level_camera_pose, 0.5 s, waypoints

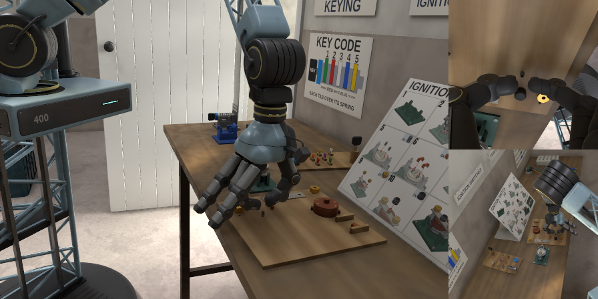R 86 344 656, -1 100 0, -87 0 -50, 12, tips 0 -19 158, 30 123 159, 0 16 160, -30 123 159. Camera 376, 1 33 94, 100 -3 0
R522586414499600500413500450012t500500500i500500500m500500500r500500500

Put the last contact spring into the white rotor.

R522589414500600500413500450012i500503498r500503498
